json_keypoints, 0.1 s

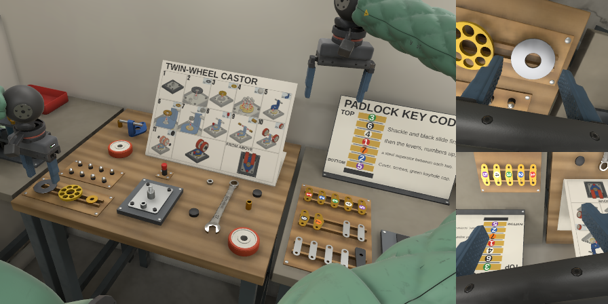R 749 -458 321, 0 0 -100, 0 100 0, 110. L 679 261 52, -1 0 -100, 22 97 0, 66. Base. Camera -45 -251 665, 83 3 -56, 8 -100 6
{"right": {"points": [748.9, -458.1, 441.2, 748.7, -523.0, 321.1, 748.7, -393.0, 321.2]}, "left": {"points": [679.8, 260.7, 172.0, 688.6, 302.6, 51.9, 669.3, 218.9, 52.0]}, "base": [0.0, 0.0, 0.000]}

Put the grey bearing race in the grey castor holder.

{"right": {"points": [748.8, -457.9, 441.2, 748.7, -522.9, 321.2, 748.7, -392.9, 321.2]}, "left": {"points": [676.8, 262.7, 153.1, 686.9, 304.1, 33.0, 667.6, 220.4, 33.2]}, "base": [0.1, 0.1, 0.000]}
